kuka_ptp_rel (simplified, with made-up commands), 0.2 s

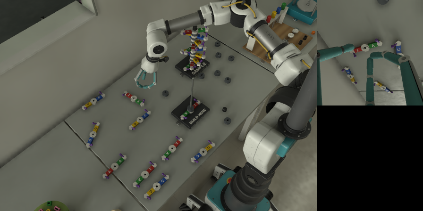R joints 105 22 -108 79 -81 62 101, 650 43 890, 21 21 -95, -70 72 1, 28, tips 0 -47 200, 6 3 199, -6 3 200. Torso joints 292. Base. Camera -15 508 1936, 42 -35 -84, -70 -71 -6

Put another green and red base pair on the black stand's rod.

PTP_REL {A1 -0.77, A2 -5.59, A3 -1.89, A4 -4.82, A5 -2.40, A6 -0.48, A7 13.45}
GRIP(26.8)
